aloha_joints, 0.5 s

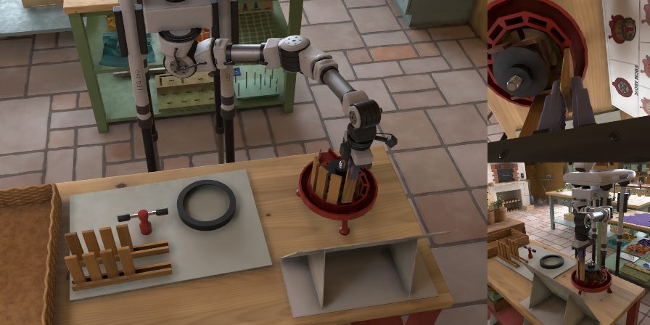R joints -74 101 86 63 82 98 -80, 716 427 239, 1 1 -100, 100 1 1, 9. Torso joints 676. Base. Camera 1698 -50 1439, -66 11 -74, 16 99 0
[-1.293, 1.757, 1.500, 1.101, 1.440, 1.711, -1.403, 0.08, 0.676, 0.000, 0.000, 0.000]

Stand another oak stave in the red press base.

[-1.300, 1.739, 1.510, 1.119, 1.449, 1.692, -1.410, 0.00, 0.676, 0.000, 0.000, 0.000]
